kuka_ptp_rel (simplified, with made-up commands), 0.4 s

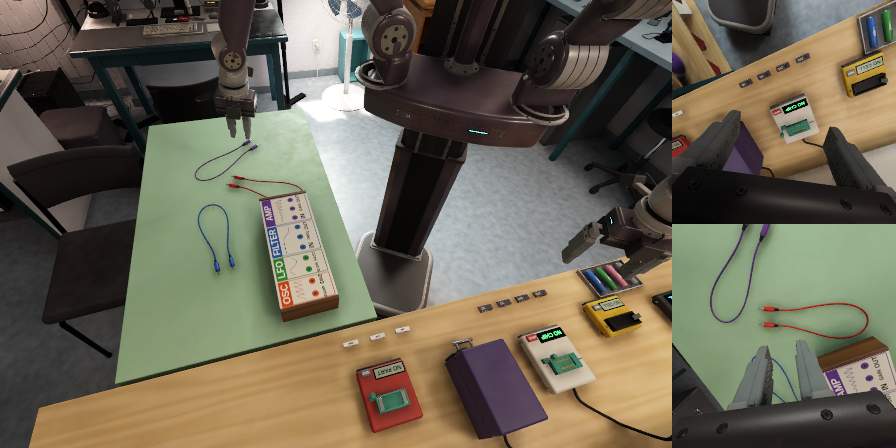R joints 62 27 29 102 -15 17 -66, 219 -529 209, -3 -11 -99, -31 95 -10, 28. L joints 23 21 24 106 0 30 -23, 390 327 264, 0 0 -100, 0 100 0, 94. Torso joints 906. Base. Camera 842 -65 765, -59 -16 -79, -32 95 4

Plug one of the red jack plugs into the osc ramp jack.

R: PTP_REL {A1 -1.17, A2 -4.13, A3 21.24, A4 -15.22, A5 -35.49, A6 -3.76, A7 16.29}
